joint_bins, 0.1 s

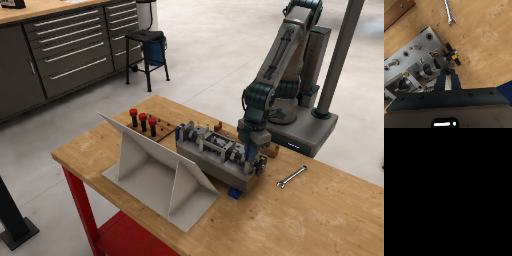R joints -27 21 -18 103 7 56 31, 531 102 170, 1 0 -100, 43 90 0, 12. Torso joints 503. Base. Camera 1190 402 783, -63 -52 -58, -64 77 0

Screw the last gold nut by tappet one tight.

121 129 120 128 131 129 170 0 128 128 128 128
